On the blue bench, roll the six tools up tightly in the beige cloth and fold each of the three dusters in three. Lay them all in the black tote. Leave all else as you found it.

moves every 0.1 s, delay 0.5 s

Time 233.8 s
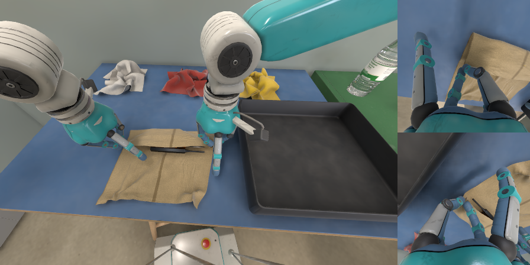C551 R511574299500600500400500501000t500494625i575500622m500507625r415500618e578494300 L451573297507599514545485588000t500506625i581500620m500496627r425500622e387493262 E491552

R500501493 L500501493497500502500
R500502492 L501501493497500502500
R500502492 L501502493496500502500
R500502493 L500503494496500502500
R500503495 L500503495497500502500
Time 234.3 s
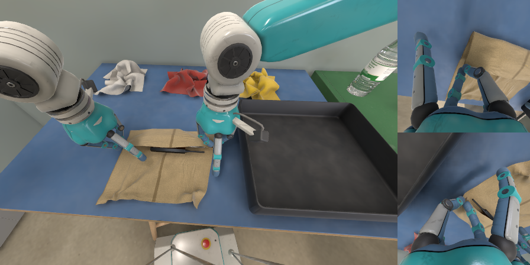C551 R511575298500600500400500501000t500494625i575500622m500507625r415500618e578495299 L451574296506599512545487588000t500506625i581500620m500496627r425500622e387494263 E491552

R500504495 L500504495497501501500
R500505495 L500505496498501501500
R500505496 L500505496498500501500
R501505497 L500504497
R501503498 L500503498499500501500
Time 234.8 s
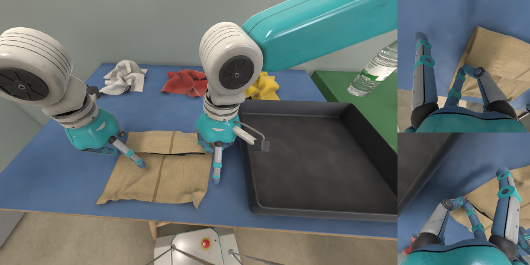C551 R511577294500600500400500501000t500494625i575500622m500507625r415500618e578496299 L451576293502600505546495589000t500506625i581500620m500496627r425500622e389495264 E491552

R500501499 L500502498499500501500
R500500499
hold
hold
hold
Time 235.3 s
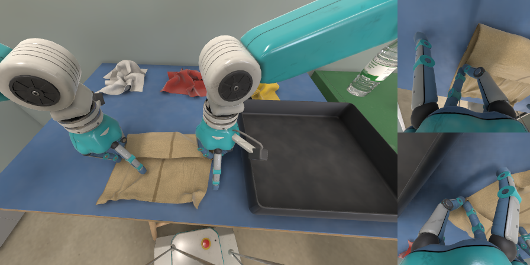C551 R511580292500600500400500501000t500494625i575500622m500507625r415500618e577498298 L451579291501600501546499589000t500506625i581500620m500496627r425500622e391496264 E491552

hold
hold
hold
hold
hold
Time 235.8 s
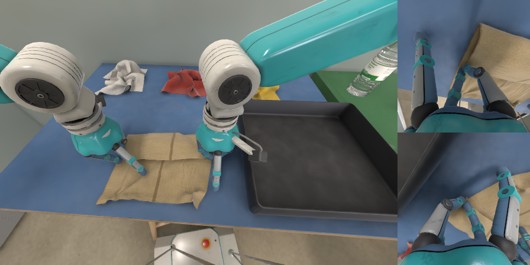C551 R511580292500600500400500501000t500494625i575500622m500507625r415500618e577499297 L451579291500600500546500589000t500506625i581500620m500496627r425500622e391496264 E491552

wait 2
Rt500514491i503500499m500479486r499500499 Lt500485490i507500496m500524486r498500499
Rt500504495i510500494m500491493r496500497 Lt500495495i506500496m500510493r489500494
Rt500494498i515500491m500504498r490500492 Lt500506498i510500493m500491499r488500494
Rt500492499i515500491m500508499 Lt500508498i514500489m500486498r485500491
Rt500491500i513500491m500509500r491500493 Lt500509499i512500490m500486495r489500492
Rt500495501r494500495 Lt500506500i507500494m500490497r494500495
Rm500503500r495500495 Lt500502500m500496499r497500497
Rt500501500r497500497 Lt500500501m500500501r497500497
Rt500501500 Lm500501501r494500495
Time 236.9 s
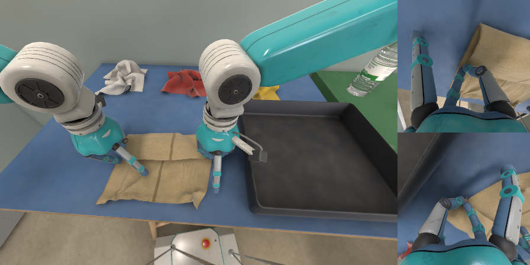C551 R511580292500600500400500501003t500491623i586500616m500507622r412500615e577499297 L451579291500600500546500589000t500508623i587500616m500495626r414500617e391496264 E491552

Rr497500497 Lr493500494
Lr494500495
Lr498500498
hold
R500497499 L500497499
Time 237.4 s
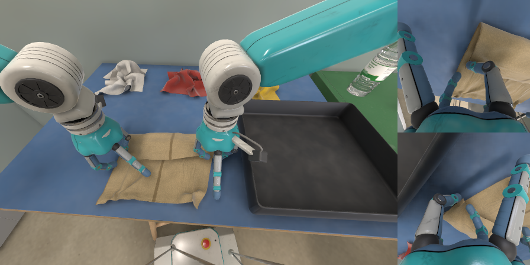C551 R511580292500600500400500501016t500485623i596500609m500515623r406500611e577499297 L451579291500600500546500589017t500515623i596500609m500485623r407500611e391496264 E491552

R500494499 L499495499
R501490499e500492504 L499491499
R501486499 L499488499
R501485499 L499487499
R501485499 L498487499
R501488499 L499489498
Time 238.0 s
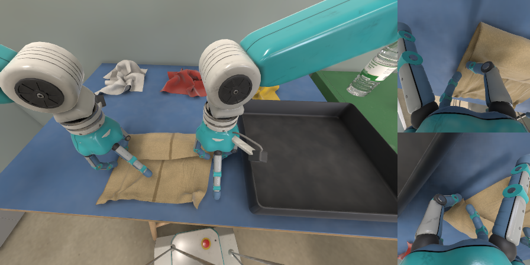C551 R511580292500600500400500501016t500485623i596500609m500515623r406500611e577498298 L451579291500600500546500589016t500515623i596500609m500485623r404500608e391496264 E491552

R500491499 L499492499
R500494499 L500495499
hold
hold
Rt500499500m500501501 L499498500500499500500t500501500m500499500
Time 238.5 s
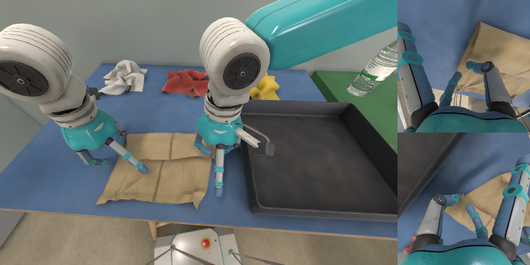C551 R512573292500600500400500501016t500485623i596500609m500515623r406500611e579494300 L450573291500600500546500589016t500515623i596500609m500485623r404500608e389493264 E491552

R498498500500496500500t500490500m500509501 L496497501500497499500t500509500m500491500
R495496501500492500500t500482500m500518500 L492496502499494498500t500517500m500483500
R492494502500488500500t500476500m500524500 L488495503499490497500t500524499m500476500e490494494
R491493503501485500500t500474500m500528500 L484494504499488497500t500526499m500472500
R490492504501483500500t500475500m500527500 L482493505499487496500t500527500m500471500
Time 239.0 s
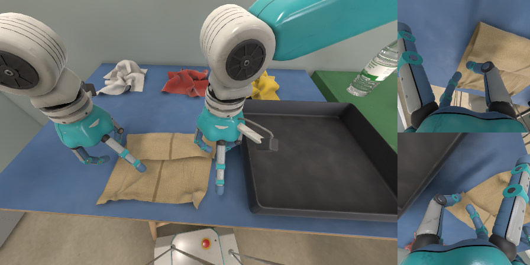C551 R512571292500600500400500501017t500485623i596500609m500515623r406500611e579493300 L450571291500600500546500589016t500515623i596500609m500485623r404500608e388492264 E491552

R490492503500482500500 L482493505498486496500t500523500m500475500
R489492503500483500500m500510499 L482493505498486496500
R489493504500483500500 L483494505499486496500
R488493503500483500500 L482495505499486496500
R488494503500483500500 L482496505498487496500
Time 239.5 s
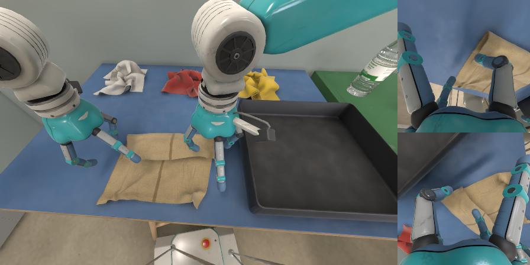C551 R508569294500600500402500481071t500457624i596500609m500541624r406500610e574490301 L444570293505600499531499595071t500543623i596500609m500459624r404500608e382489260 E491552

R488495503500483501500 L483498504497487496500
R488496503500483501500 L486499503497487495500
R488498503500483500500 L487500504497487495500
R489499502500483500500 L487501503496488495500
R489499502500483500500 L487502503495488495500
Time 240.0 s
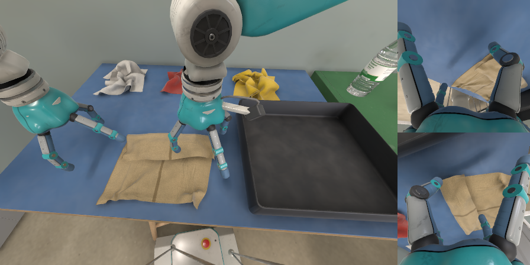C551 R502566296500600500414500449098t500444624i596500609m500555623r406500610e568486303 L434567296513599499504501600109t500562623i596500609m500439624r404500608e375487253 E491552

R489499502500483500500 L487502503496488495500
R488500502500483500500 L487503502496488494500
R487501501500483500500 L487503502496488494500
R487502502500483501500 L487504502496487495500
R487501502500483501500e485498498 L487504503496487495500
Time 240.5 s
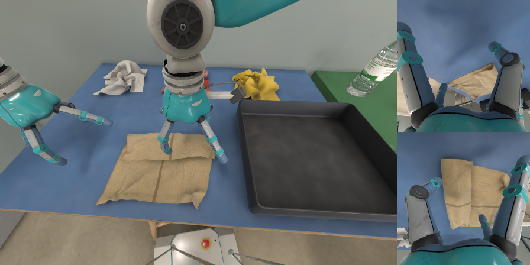C551 R495565298500600500435500424098t500444624i596500609m500555623r406500610e561485303 L427567298523597496480509598110t500562623i596500609m500439623r404500608e371487249 E491552

R487501502500483500500 L487503503495488494500
R486501503501483500500 L487503503496488494500
R487501502500484501500 L488503502496489495500
R489501501500486501500 L490503501496490496500
R492500501500490500500 L492501502498492497500
